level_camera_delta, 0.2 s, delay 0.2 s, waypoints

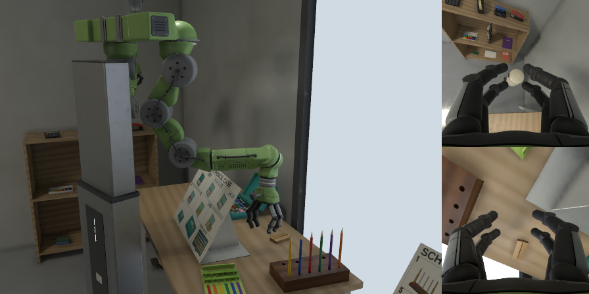R 155 618 1304, -7 99 -15, -76 4 65, 58, tips 19 -37 147, 18 37 147, -18 37 147, -18 -37 147. L -481 167 2155, -11 67 73, 90 -25 36, 25, tips 18 21 147, 18 -20 147, -18 -20 147, -18 20 147. Base. Camera 1489, 0 24 97, 100 0 0

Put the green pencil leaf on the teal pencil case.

R459522411507533494499t500500500i500500500m500500500r500500500 L499500501500501501501t500500500i500500500m500500500r500500500 B500500500
